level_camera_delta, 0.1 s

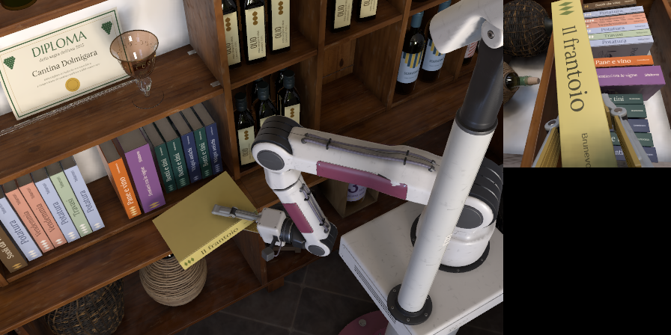R -145 1315 885, -92 13 36, -17 -98 -9, 45. Camera 1396, -4 78 62, 100 5 0

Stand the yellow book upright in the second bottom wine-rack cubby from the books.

R553481536507500492490
